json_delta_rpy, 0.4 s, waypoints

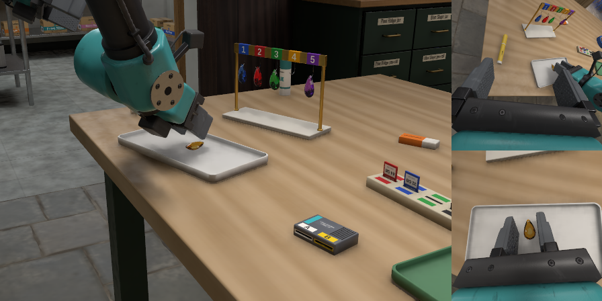R 664 -43 848, 66 43 -61, 55 -83 1, 31. L 515 185 998, 88 -12 -47, 4 -95 32, 94. Camera 454 -848 1103, 29 89 -34, 95 -31 0

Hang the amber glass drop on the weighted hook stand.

{"right": {"position": {"x": 0.6, "y": 0.5, "z": -21.1}, "rotation": {"roll": 0.0, "pitch": 0.1, "yaw": -0.5}}, "left": {"position": {"x": -0.1, "y": 0.0, "z": 0.0}}}
